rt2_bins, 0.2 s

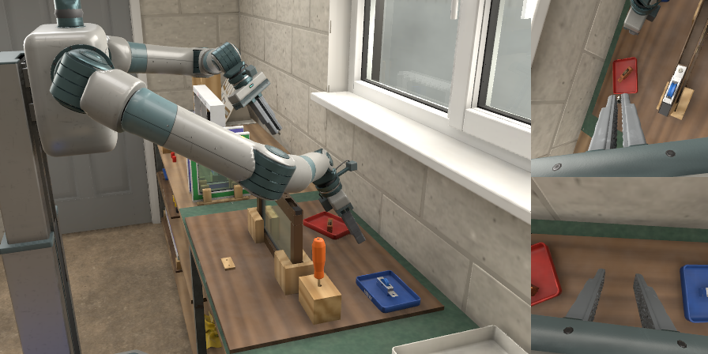R 767 -179 84, 48 -5 -88, -12 -99 -1, 46. L 599 61 355, 52 -17 -84, -79 -46 -40, 8. Base. Camera 122 -1388 782, 27 89 -36, 95 -30 -1

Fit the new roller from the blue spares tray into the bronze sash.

0 127 112 128 128 129 97 163 128 128 128 128 128 128 255 128 128 128
